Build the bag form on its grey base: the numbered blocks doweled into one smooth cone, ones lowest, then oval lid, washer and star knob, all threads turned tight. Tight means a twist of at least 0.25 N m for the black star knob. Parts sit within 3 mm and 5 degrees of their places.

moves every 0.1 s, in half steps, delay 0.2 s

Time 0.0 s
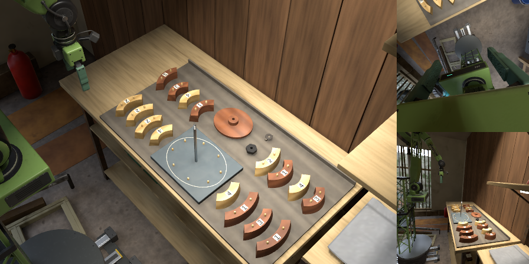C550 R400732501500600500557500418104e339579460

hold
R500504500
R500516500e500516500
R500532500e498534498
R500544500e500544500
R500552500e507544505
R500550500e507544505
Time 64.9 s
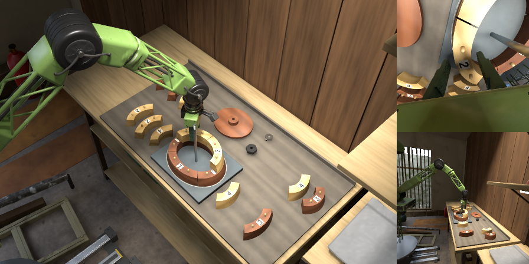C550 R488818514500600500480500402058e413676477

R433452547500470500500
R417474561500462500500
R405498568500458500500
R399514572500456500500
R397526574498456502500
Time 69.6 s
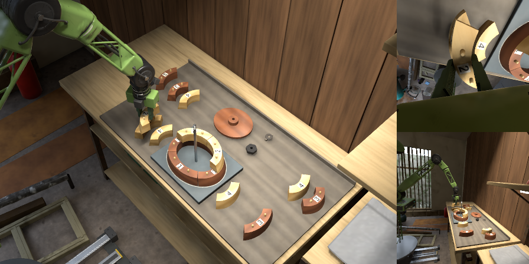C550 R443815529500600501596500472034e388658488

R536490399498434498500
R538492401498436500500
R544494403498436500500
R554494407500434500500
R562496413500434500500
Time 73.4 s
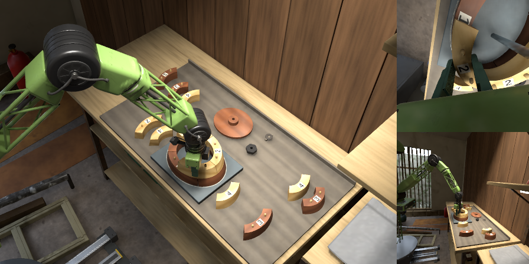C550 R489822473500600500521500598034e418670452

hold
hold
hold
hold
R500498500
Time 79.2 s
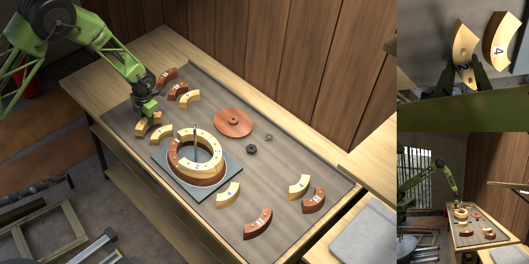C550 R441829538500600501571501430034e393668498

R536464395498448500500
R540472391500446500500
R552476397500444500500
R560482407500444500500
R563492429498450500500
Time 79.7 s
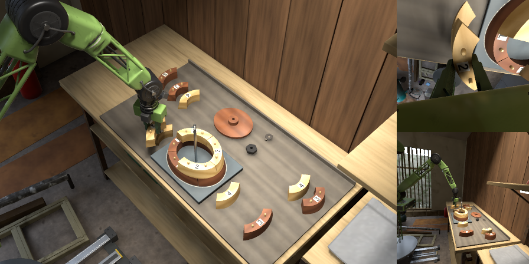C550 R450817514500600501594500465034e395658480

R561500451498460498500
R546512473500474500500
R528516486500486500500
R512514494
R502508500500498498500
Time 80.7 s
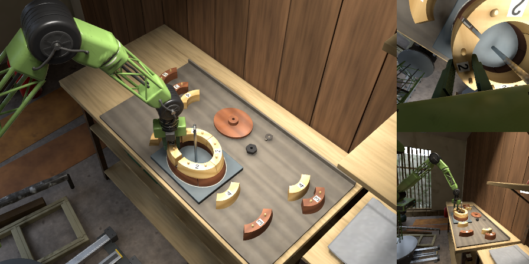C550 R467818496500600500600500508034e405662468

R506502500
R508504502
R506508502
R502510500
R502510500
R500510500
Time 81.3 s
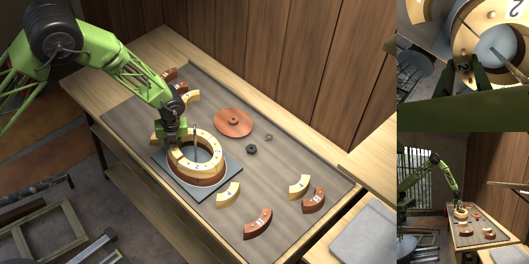C550 R468819496500600500600500508034e406663468

R500512500
R500512500
R500512500
R500510500
R500514500
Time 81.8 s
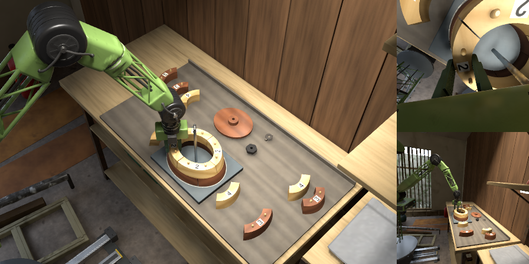C550 R468822496499600500600500508034e408665469

R500500500
hold
hold
hold
hold
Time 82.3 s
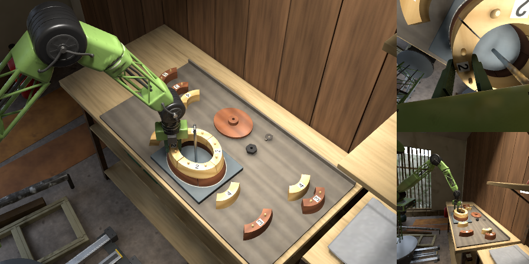C550 R468822496500600500600500508034e408665469

hold
R500500500500500500524
hold
hold
hold
hold
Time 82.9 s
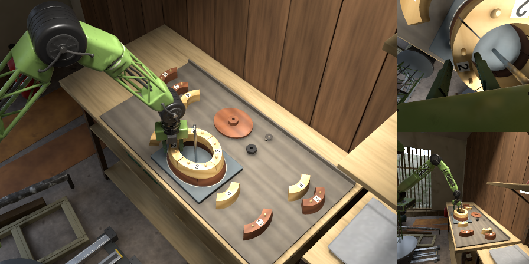C550 R468822496500600500600500508054e408665469

hold
R500498500
R500496500
R500486504
R500470510
R498456524500504500500
R495448548500510500500
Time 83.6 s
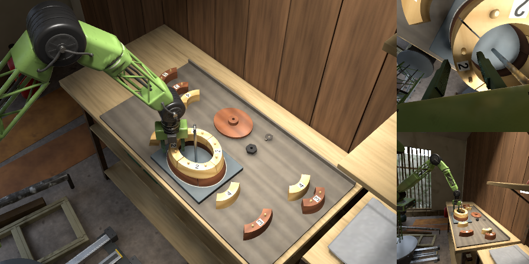C550 R468821497500600500600500508058e407664469

R493450578498516500500
R488464606500520500500
R488486626500524500500
R488504634500526500500
R486514638500528500500
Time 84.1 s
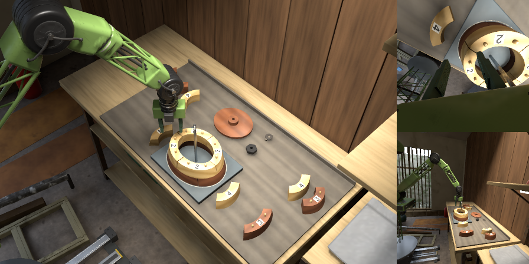C550 R467809513500600500600500497058e399660476

R486518638502528500500
R486520640502526500500
R486520640500526500500
R486520640500528500500
R486520638502528500500
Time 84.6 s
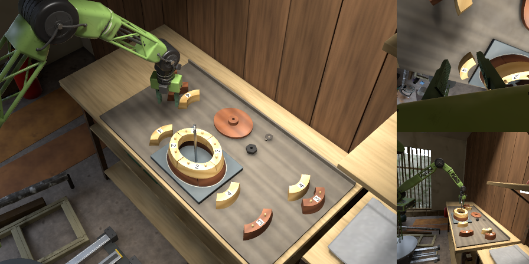C550 R463812550500600500596500472058e395670498

R486520636502526500500
R486520638502526500500
R488522630502526500500
R490526612500522498500
R493528586500516498500
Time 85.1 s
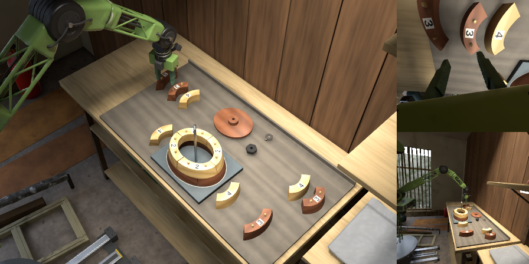C550 R458817587499600500586501448058e392687520

R495530558502510500500
R498522528502506500500
R500514510
R500506504
hold
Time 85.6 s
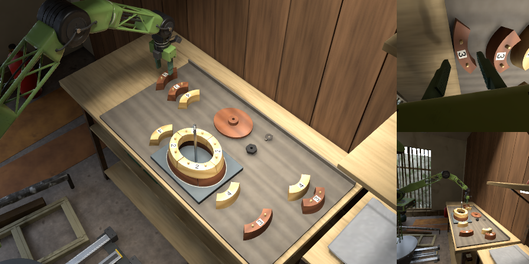C550 R456824608500600500577500437058e391702533

hold
hold
R500516498
R498532498
R498544500
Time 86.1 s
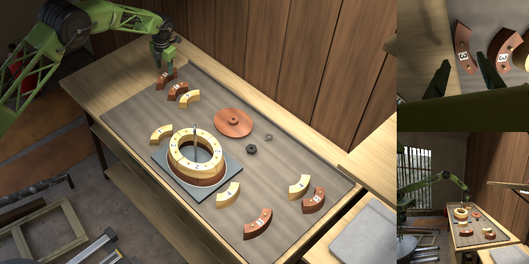C550 R456825608500600500577500437058e391703533

R500546500
R500538500
R500526500
R500512500
hold
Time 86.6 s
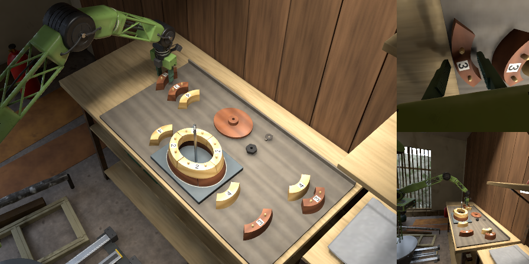C550 R456836608500600500577500437058e393708535

R500500500
hold
R500500500502500500462
hold
R500500500500500500500
hold
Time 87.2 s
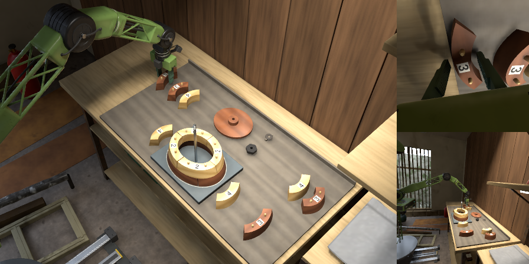C550 R456837608500600501577501437056e393709535

R500500500
hold
hold
R500496500
R500492500
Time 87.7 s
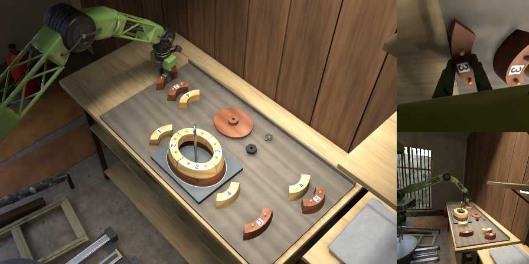C550 R456837608500600501577501437033e393709535

R502480496500502500500
R504468490500504500500
R510452472500512500500
R521442452500522500500
R533442427500534500500
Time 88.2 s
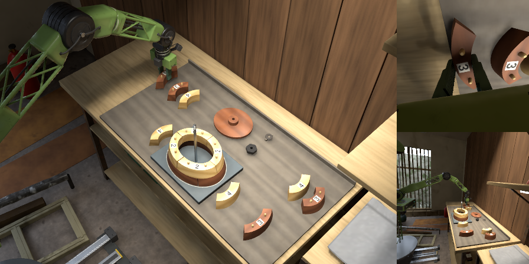C550 R456833607500600501577501436033e393706534

R540450407500544500500
R546460393500552502500
R548466387498554502500
R550474383498556500500
R550474383498556500500
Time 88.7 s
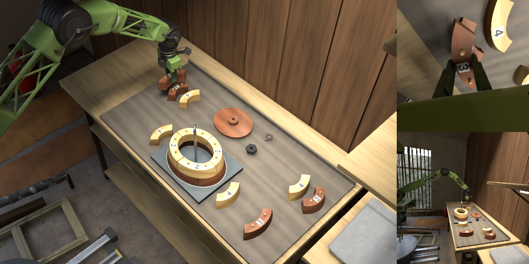C550 R465819587500600501550501414033e396691519

R550472383500556500500
R550476383500556500500
R550474383498556500500
R550474385498554500500
R550478385500554500500
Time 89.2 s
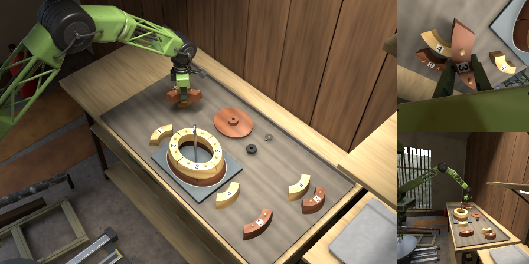C550 R479813555500600501500501400033e404681500

R550478383500556500500
R550482383500556500500
R548488387498554500500
R544494401498548500500
R535500419500538500500
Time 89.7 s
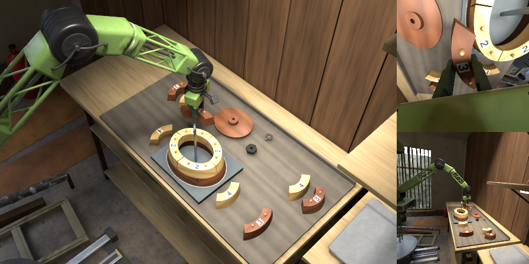C550 R493807524500600501450501414033e411674480

R523508444500526500500
R513510468500516500500
R506508488
hold
R500500500
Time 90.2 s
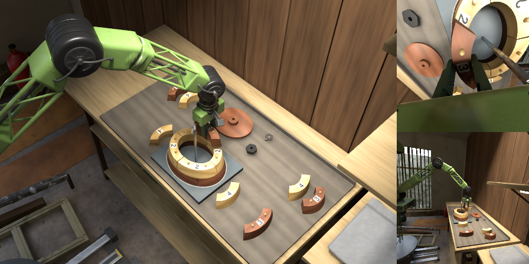C550 R501807505500600500425500434033e416674469

hold
hold
R500500502
hold
hold
hold
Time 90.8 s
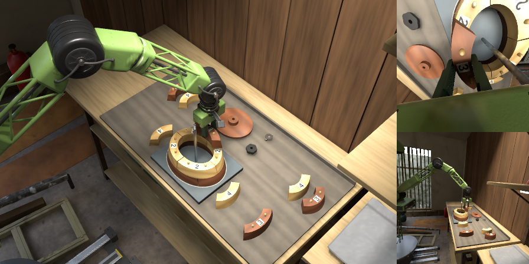C550 R502808504500600500425500434033e417675469

R498500498
R498504498
R498506498500502500500
R498510500
R498510500
R500510500
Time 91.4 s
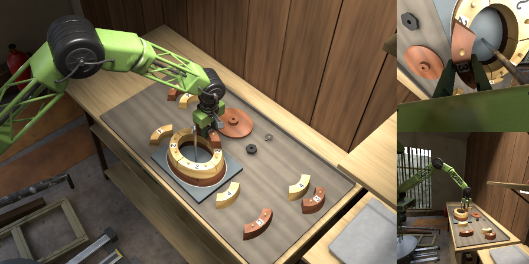C550 R501809504500600500424500435033e417675469

R500510500
R500512500
R500512500
R500512500
R500512500
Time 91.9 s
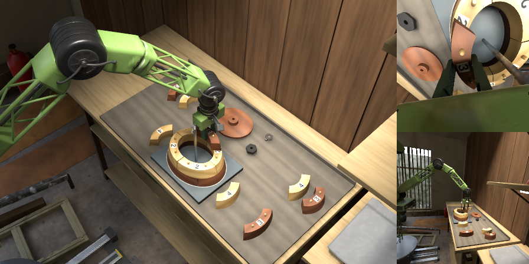C550 R501812504500600500424500435033e418677469

R500514500
R500500500
hold
hold
hold
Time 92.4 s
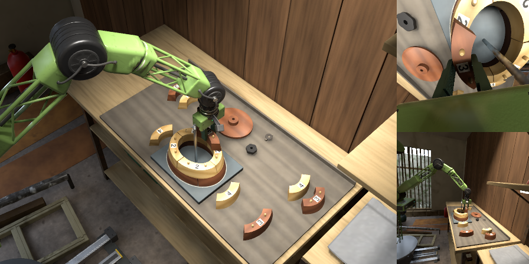C550 R501812504500600500424500435033e418677469

hold
hold
R500500500500500500525
hold
hold
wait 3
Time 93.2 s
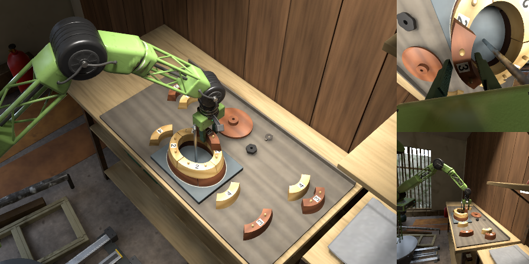C550 R501812504500600500424500435056e418677469

R500498500
R500496500
R500488500500498500500
R500472504500494500500
R506458512500486500500
R514448522500470500500
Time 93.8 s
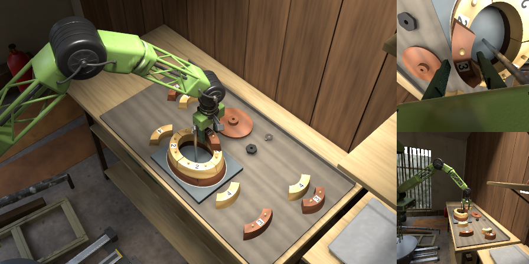C550 R501811504500600500425500434058e417676469

R527452530500454500500
R539466535500438500500
R553492533498426500500
R564518525500420500500
R570536515500420500500
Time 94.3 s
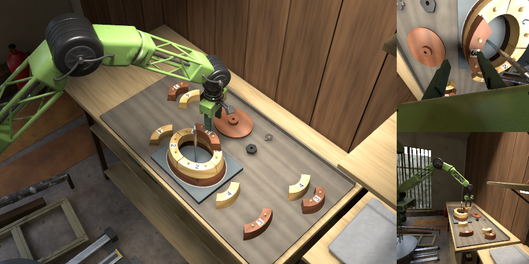C550 R507799510500600500451500413058e416676471

R572546505500422500500
R570552503500422500500
R570554497502422498500
R568554495502422498500
R568554493500422498500
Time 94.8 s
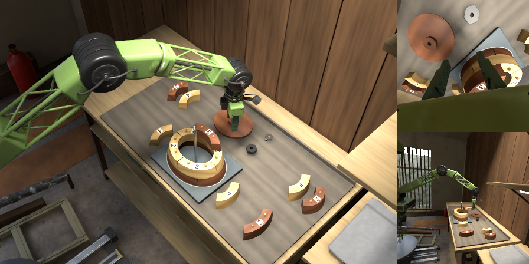C550 R525808515499600500523500403058e429696474

R566554493500426500500
R556544493500440500500
R540532495500456498500
R522516500500472498500
R512508500500486498500
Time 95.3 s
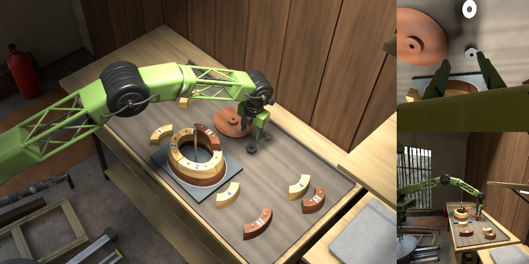C550 R542822513499600500579501438058e441720474

hold
hold
hold
hold
B502500498
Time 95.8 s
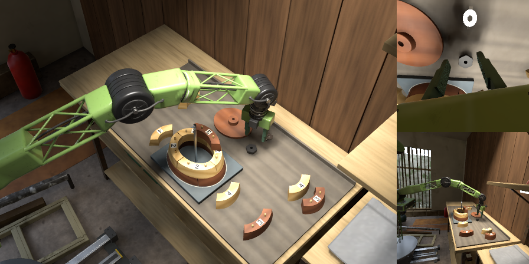C550 R546825513500600500586500450058e443725474

B510501488
B523503471
B537506454
B547509441
B552511435
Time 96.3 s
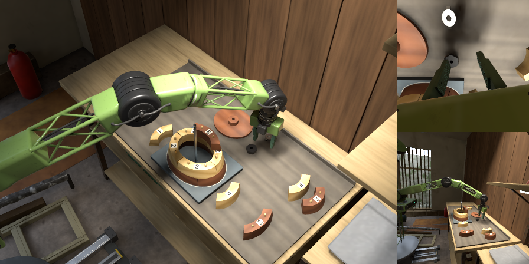C550 R556824501500600500583499445058e449725470

B551513436
B544514442
B534512453
B521509469
B508504487
